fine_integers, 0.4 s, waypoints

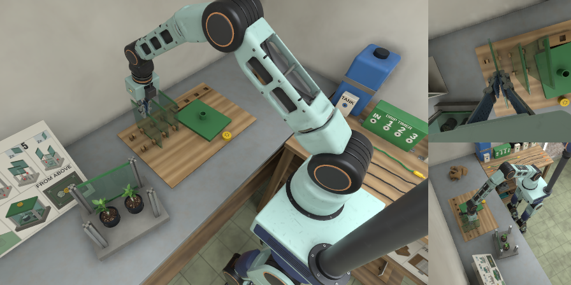R 666 75 164, 16 0 -99, -1 -100 0, 3. Base. Camera 35 426 869, 39 -48 -78, -73 -69 6
66645,7533,16441,-31292,88,-2584,310,0,0,0

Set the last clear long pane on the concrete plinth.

65681,8549,22236,-31240,-704,-2592,2,-10,16,0
